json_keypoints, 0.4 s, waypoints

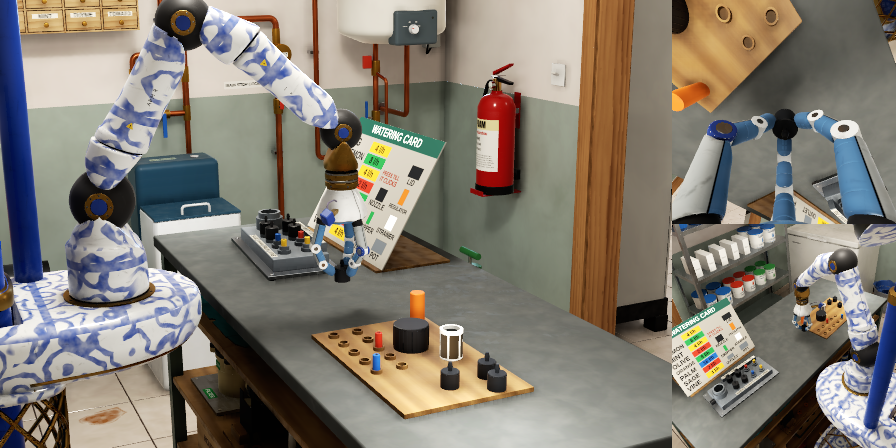R 460 -122 97, 0 0 -100, -33 94 0, 22, tips 0 -19 146, 19 11 146, -14 9 146. Base. Camera -233 -1672 620, 39 89 -25, 91 -41 -2
{"arm": {"points": [460.2, -121.9, 217.1, 467.4, -142.4, 97.1, 453.2, -102.3, 97.0], "thumb": [0.0, -19.1, 145.7], "index": [18.7, 10.9, 145.7], "middle": [-14.4, 8.9, 145.6]}, "base": [0.0, 0.0, 0.000]}

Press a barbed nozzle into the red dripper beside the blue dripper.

{"arm": {"points": [486.4, 27.1, 223.7, 490.9, 14.8, 103.6, 481.3, 40.9, 103.7], "thumb": [0.0, -3.6, 137.8], "index": [-2.2, -0.7, 133.7], "middle": [5.1, -3.5, 132.9]}, "base": [0.1, 0.0, 0.000]}
